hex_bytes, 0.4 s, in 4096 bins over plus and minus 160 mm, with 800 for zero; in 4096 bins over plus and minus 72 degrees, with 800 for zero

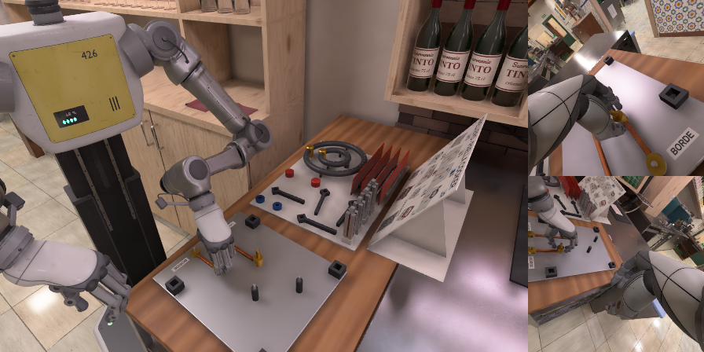R -290 455 311, 0 100 0, 100 0 3, 38, tips 14 24 134, 25 78 135, 6 78 135, -11 78 131. L -148 634 534, 0 100 0, -57 0 82, 27, tips 15 -29 134, 26 -72 135, 7 -72 135, -11 -43 71. Base. Camera 676, -3 58 82, 100 5 0

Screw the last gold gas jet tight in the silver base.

800800800800800800A16800800800800800800800800800800800800800800800800800800D7A8057E780180086A802800871801800800800800800800
